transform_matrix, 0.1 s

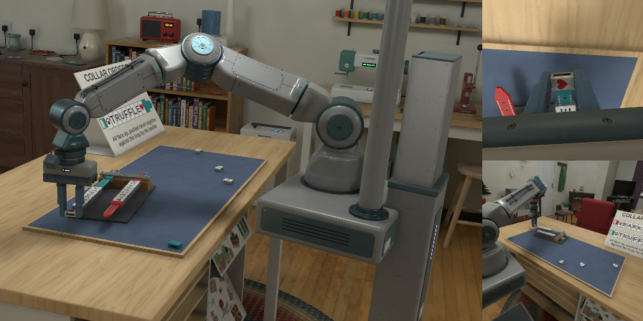R 529 421 57, 0 -1 -100, 94 34 0, 27. Camera -403 1466 601, 42 -86 -28, -89 -45 6
matrix: -0.342 0.940 0.004 0.529 0.940 0.342 -0.006 0.421 -0.007 0.002 -1.000 0.057; gripper: 0.027

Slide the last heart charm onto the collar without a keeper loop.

matrix: -0.342 0.940 0.005 0.531 0.940 0.342 -0.007 0.418 -0.008 0.003 -1.000 0.058; gripper: 0.017
